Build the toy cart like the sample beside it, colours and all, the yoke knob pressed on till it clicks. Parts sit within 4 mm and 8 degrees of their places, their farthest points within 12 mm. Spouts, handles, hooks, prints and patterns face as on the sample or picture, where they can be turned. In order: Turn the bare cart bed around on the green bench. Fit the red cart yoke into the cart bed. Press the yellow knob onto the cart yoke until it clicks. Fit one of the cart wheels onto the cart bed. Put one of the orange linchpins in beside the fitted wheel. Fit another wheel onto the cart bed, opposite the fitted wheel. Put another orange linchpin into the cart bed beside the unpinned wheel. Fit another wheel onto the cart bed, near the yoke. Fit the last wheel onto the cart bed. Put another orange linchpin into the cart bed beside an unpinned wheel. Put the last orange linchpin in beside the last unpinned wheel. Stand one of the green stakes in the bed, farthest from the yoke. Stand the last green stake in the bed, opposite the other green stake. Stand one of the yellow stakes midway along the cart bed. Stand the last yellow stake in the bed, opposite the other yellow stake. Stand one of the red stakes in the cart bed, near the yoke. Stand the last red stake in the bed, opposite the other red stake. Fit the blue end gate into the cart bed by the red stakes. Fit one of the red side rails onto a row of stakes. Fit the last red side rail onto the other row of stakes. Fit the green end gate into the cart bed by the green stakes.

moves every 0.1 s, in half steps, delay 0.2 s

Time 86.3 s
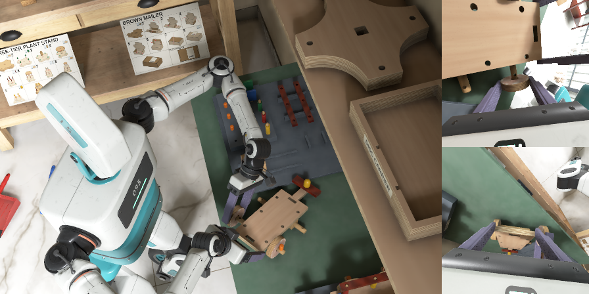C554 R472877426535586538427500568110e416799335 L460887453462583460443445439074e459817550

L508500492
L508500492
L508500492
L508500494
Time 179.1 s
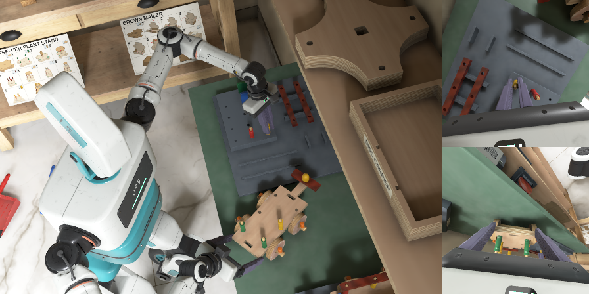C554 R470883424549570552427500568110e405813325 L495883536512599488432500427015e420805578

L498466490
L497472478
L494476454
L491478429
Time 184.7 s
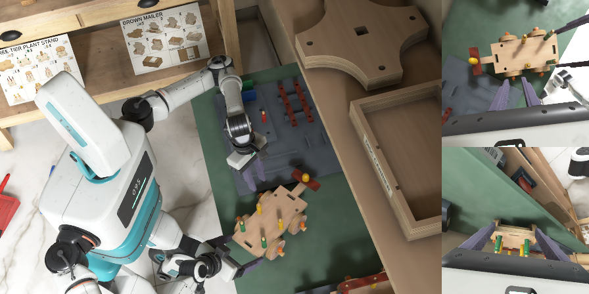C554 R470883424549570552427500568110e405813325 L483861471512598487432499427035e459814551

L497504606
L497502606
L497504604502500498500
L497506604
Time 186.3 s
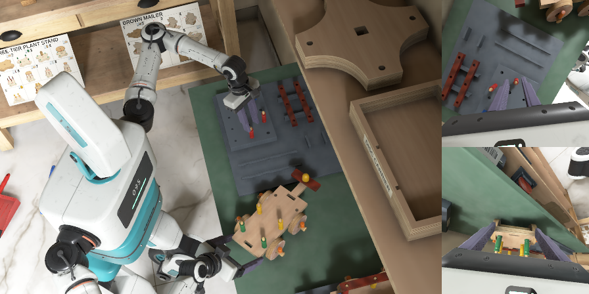C554 R470883424549570552427500568110e405813325 L480871533513598488432500427035e407802580

hold
L500516498
L500532498
L500542500
L498546500
L500536500
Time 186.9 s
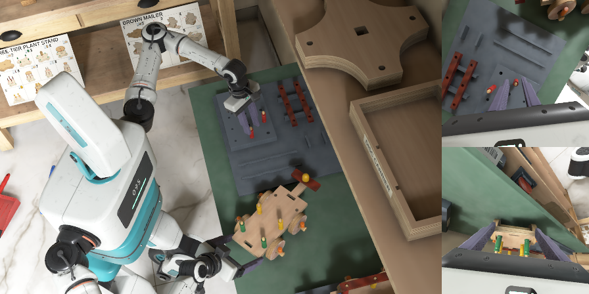C554 R470883424549570552427500568110e405813325 L480875533513598488432500427035e408802580

L500522500
L500510502
hold
L500500500
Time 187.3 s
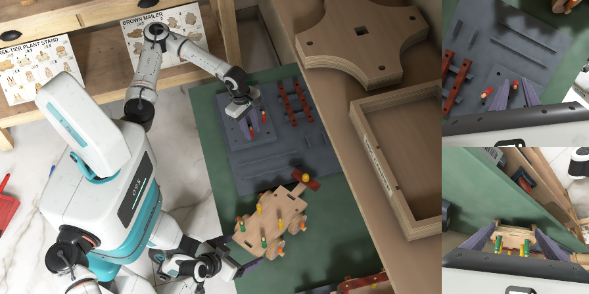C554 R470883424549570552427500568110e405813325 L480882533513598488432500427035e409802580

L500500500498500500472
hold
hold
hold
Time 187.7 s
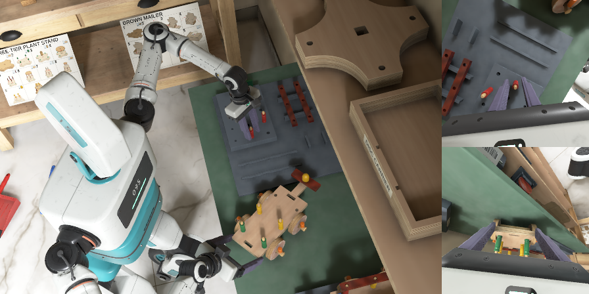C554 R470883424549570552427500568110e405813325 L480883533513598487432500427035e409802580

hold
hold
hold
hold
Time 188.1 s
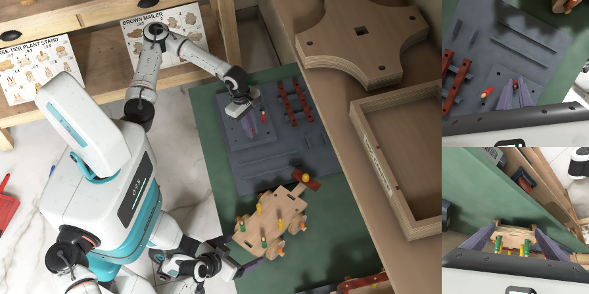C554 R470883424549570552427500568110e405813325 L480882533513598487432500427015e409802580

L500484500
L500468498
L502466490
L509472478
L518476455
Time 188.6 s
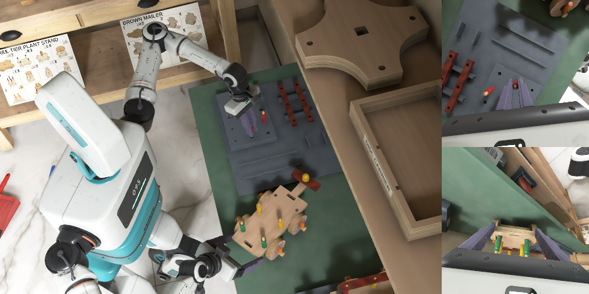C554 R470883424549570552427500568110e405813325 L480878532513598487432500427015e408801580

L527480431
L536482414
L539484404
L539484402
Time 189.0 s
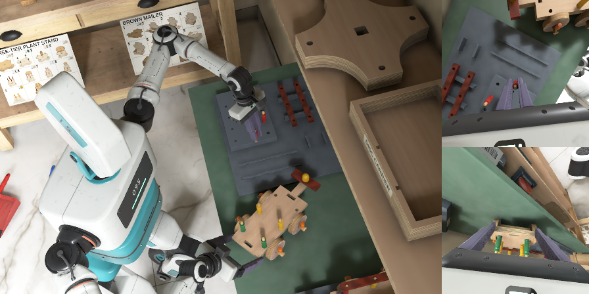C554 R470883424549570552427500568110e405813325 L485873520513598488432500427015e417804578

L539486402
L541488402e593518438
L541488402
L539486402498500498500
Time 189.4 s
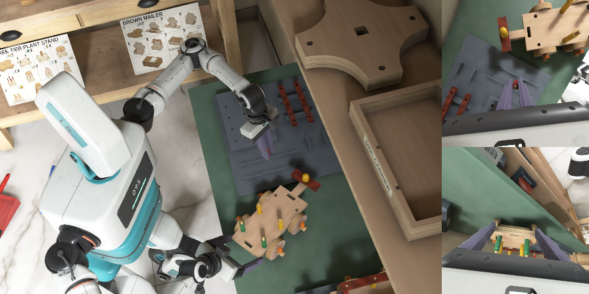C554 R470883424549570552427500568110e405813325 L494869498512598488432499427015e439812569

L539488402
L539488402
L539490402498500500500
L539492406
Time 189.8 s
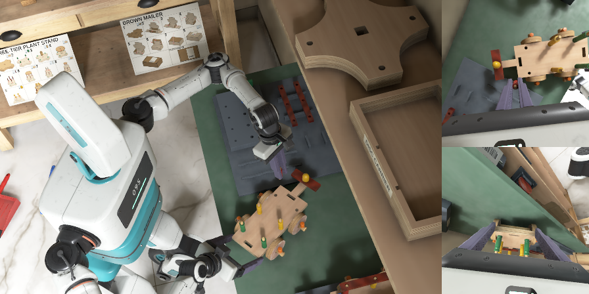C554 R470883424549570552427500568110e405813325 L503867476513598487432499427015e457815552

L536496414
L527502431
L518508453
L509514478
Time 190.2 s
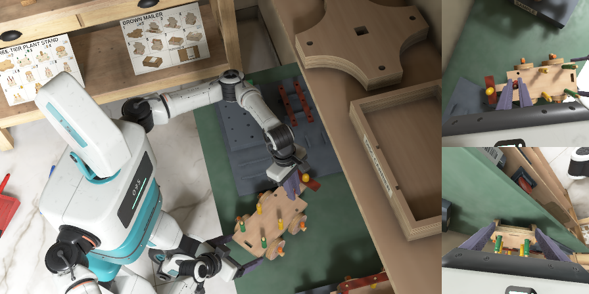C554 R470883424549570552427500568110e405813325 L511865456512598487432499427015e469815532

L502518494
L500516500
L500508502
L500504500
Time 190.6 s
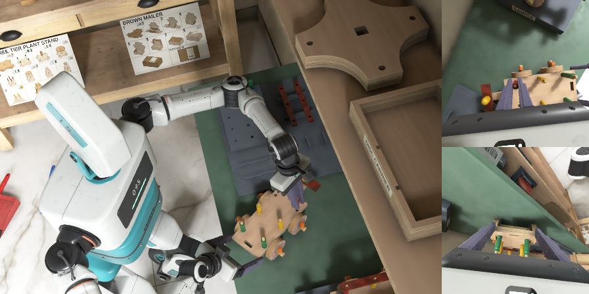C554 R470883424549570552427500568110e405813325 L513869452513598486432499427015e471816527

hold
L500500500
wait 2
L500502500
L500506500
L500510502502500500500
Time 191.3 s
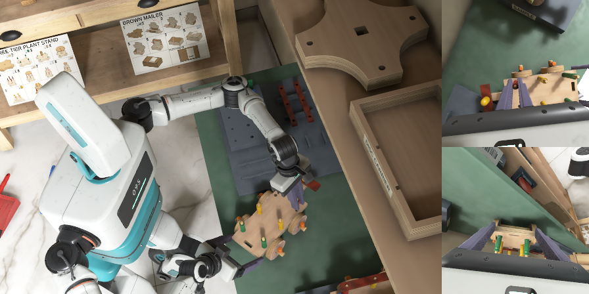C554 R470883424549570552427500568110e405813325 L513869452513598486432499427015e471817527

L500510502
L500510500
L500510500
L500510500
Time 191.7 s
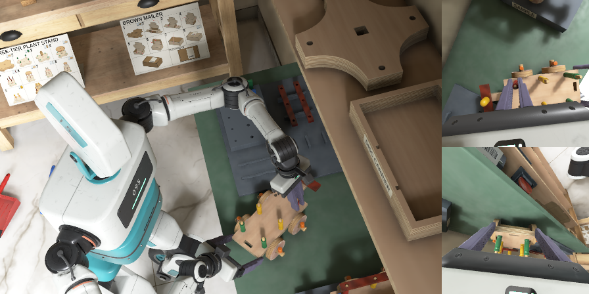C554 R470883424549570552427500568110e405813325 L513871452513598487432499427015e471818527

L500512500
L500514500
L500516500
L500518500
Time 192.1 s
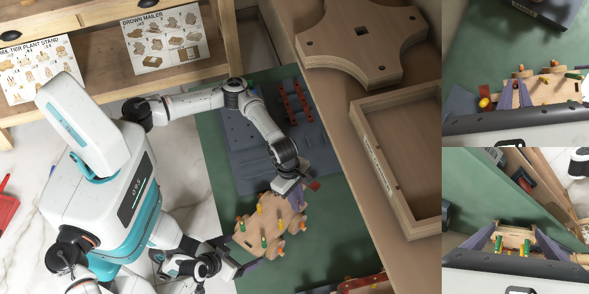C554 R470883424549570552427500568110e405813325 L513872452513598487432499427015e471818527

L500520500
L500518500
hold
hold
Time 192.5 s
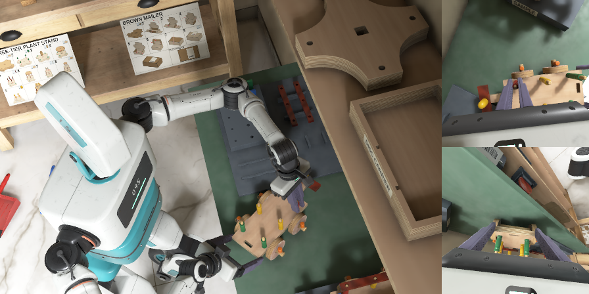C554 R470883424549570552427500568110e405813325 L513874452513598487432499427015e471819527

L500506500500500500511
L500500500
hold
L500496500
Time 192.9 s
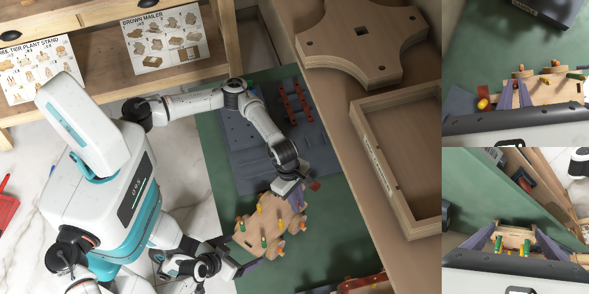C554 R470883424549570552427500568110e405813325 L513874452513598487432499427015e471819527

L500482500
L500466500
L500456500
L500452502500500500509
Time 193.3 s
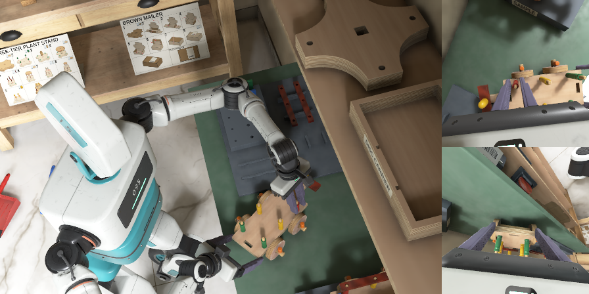C554 R470883424549570552427500568110e405813325 L513873452513598487432499427026e471818527

L497462514
L492476532
L489484558
L484490577
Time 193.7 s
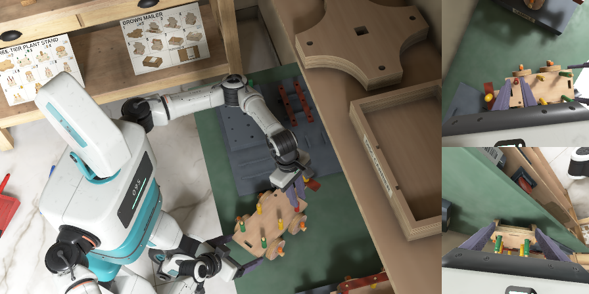C554 R470883424549570552427500568110e405813325 L513863453513598487432499427026e471814527

L480494591
L479496597
L479496599
L479498599
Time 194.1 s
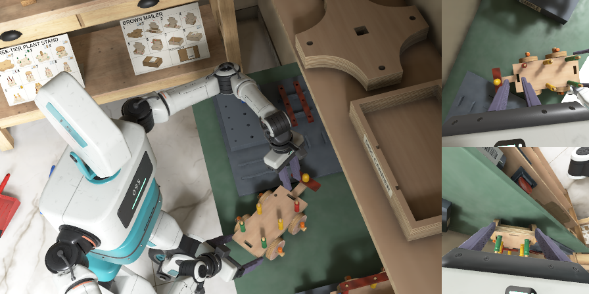C554 R470883424549570552427500568110e405813325 L509861469513598487432500427035e465814542

L479498599
L479498599
L479498599
L479498599
